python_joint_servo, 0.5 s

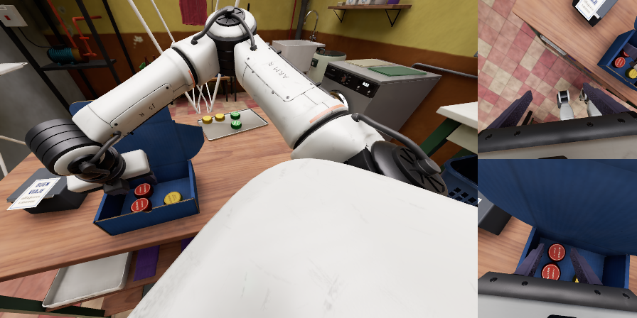R joints 113 26 -114 110 -101 82 -64, 507 -153 849, 40 -25 -88, -54 -84 0, 66. L joints 115 35 -88 94 -68 104 -118, 441 154 1000, 0 0 -100, 0 -100 0, 128. Torso joints 240. Base. Head -57 43. Camera 115 -70 1214, 40 -61 -68, -84 -54 0
right.servo_j([1.975, 0.453, -1.995, 1.912, -1.768, 1.427, -1.125])
right.gripper.move(0.066)
left.servo_j([2.010, 0.609, -1.538, 1.642, -1.183, 1.820, -2.052])
left.gripper.move(0.128)
torso.move(0.240)
base.move(0.000, 0.000, 0.000)
head.move(-0.999, 0.751)

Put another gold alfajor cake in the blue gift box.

right.servo_j([2.168, 0.566, -1.879, 2.029, -1.585, 1.605, -1.131])
